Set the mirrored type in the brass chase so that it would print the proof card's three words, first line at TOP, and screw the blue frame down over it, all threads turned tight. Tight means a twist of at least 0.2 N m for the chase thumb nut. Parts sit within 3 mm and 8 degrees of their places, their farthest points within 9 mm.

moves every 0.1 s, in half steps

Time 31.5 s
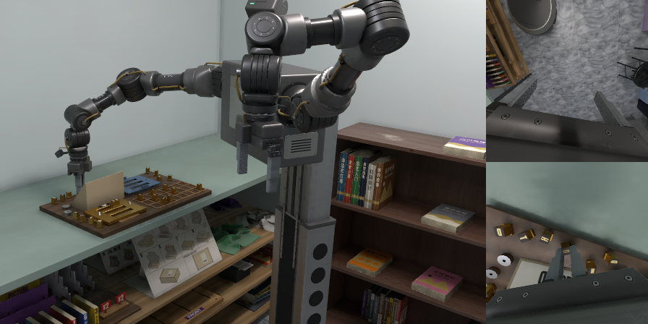C517 R351681716500600500507500600013e400579735 L511588499500600500548500412110e570509518

hold
R500496500
R500472500
R500446494500504500500
R499430462500520500500
R497432426500542500500
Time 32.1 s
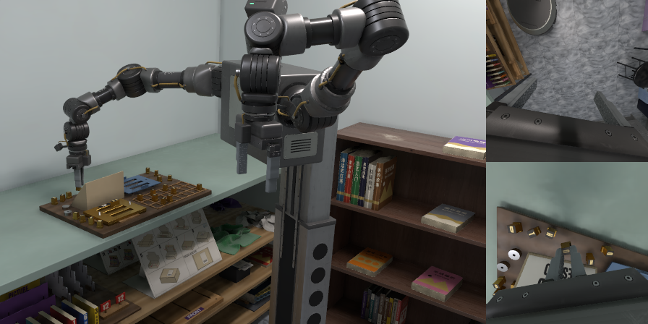C517 R351673713500600500512500599013e400575737 L511588499500600500548500412110e570509518

R496454388498572499500
R494480367498596499500
R501498358498608499500
R511500359498612501500
R541500370499612504500
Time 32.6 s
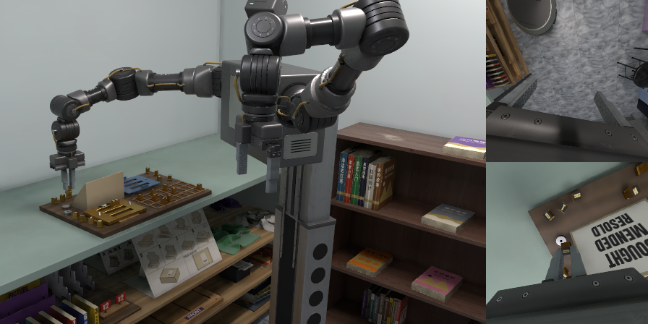C517 R351667683499600499577501564013e396577719 L511588498500600500548500412110e570509518

R572500386499610504500e496520463
R600500419499608504500
R614498455498606501500
R611498513498606501500e508502550
R602500564499608502500e511470574
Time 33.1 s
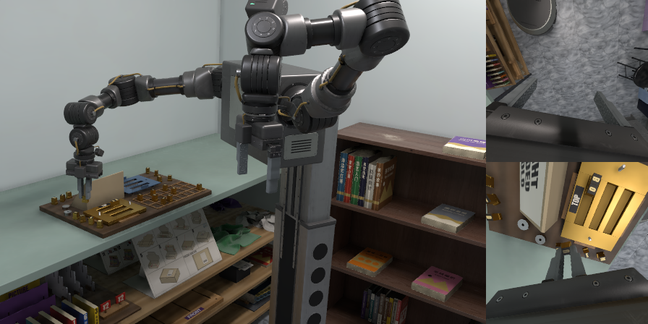C517 R371667665495600500599505488013e396582719 L511588498500600500548500412110e570509518

R582508589500586500500e513452581
R563516584501556498500e516470572
R538520555501528498500e512492543
R516520524e506504516
R503514505501502498500
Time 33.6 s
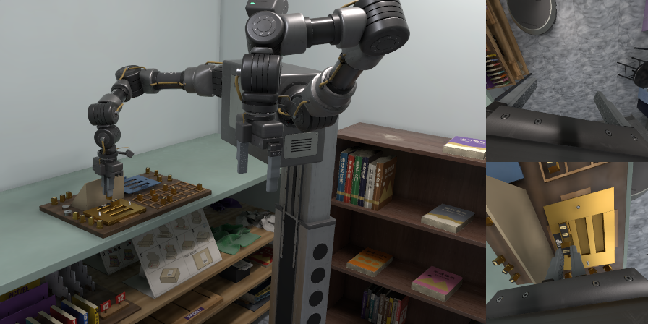C517 R387671681495600503579506440013e399576733 L511588499500600500548500412110e570509518

hold
hold
hold
hold
hold
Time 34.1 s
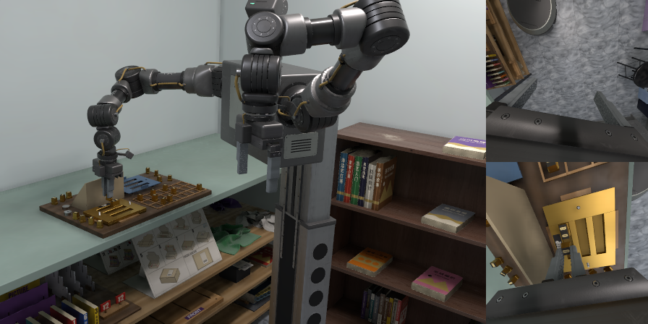C517 R387671681496600503580505440013e399576733 L511588499500600500548500412110e570509518

R501514498
R501526498
R502534499
R502528501
R503524503
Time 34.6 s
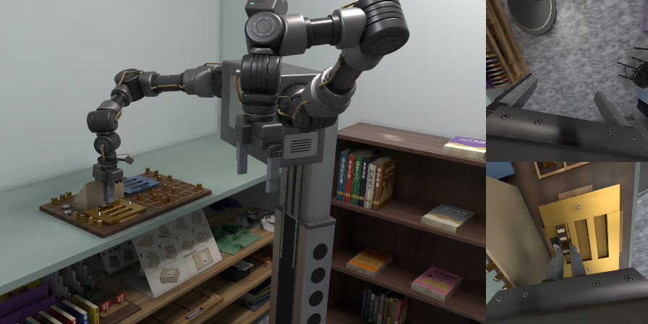C517 R387677681496600503580505440013e399580731 L511588498500600500548500412110e570509518

R502516507
R503512505
R503508505
hold
hold
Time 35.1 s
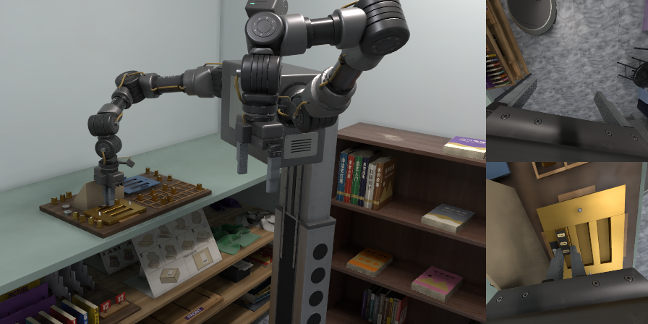C517 R387679682496600503580505440013e399581732 L511588498500600500548500412110e570509518

R501502502500500500511
hold
hold
hold
R498486499
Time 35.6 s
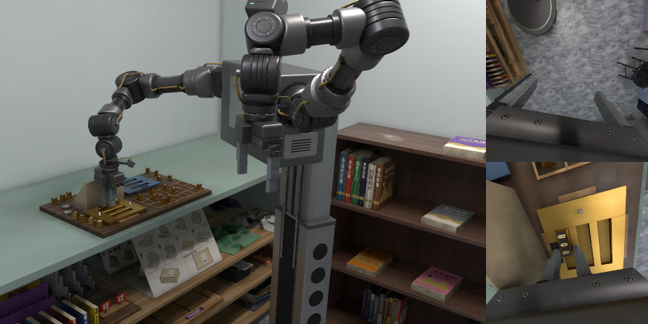C517 R387680682496600503580505440024e400581732 L511588499500600500548500412110e570509518

R499462498
R481452480500492500500
R453458448499480498500
R424476419497468495500e475480411
R409488408498460493500
